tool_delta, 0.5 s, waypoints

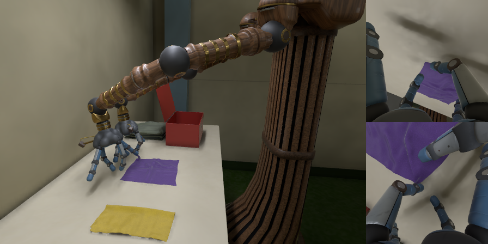R -269 490 1130, 18 98 -6, -94 19 29, 30, tips 0 -25 179, 146 0 158, 0 25 179, -146 0 158. L -289 475 923, 28 95 -15, -84 31 45, 30, tips 0 25 178, 143 0 160, 0 -25 179, -142 0 161. Base. Camera 534, 0 27 96, 100 -2 0

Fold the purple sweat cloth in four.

R501504495499500500499t500500500i500500500m500500500r499500500 L500502498500500500499t500500500i504500496m500500500r496500496
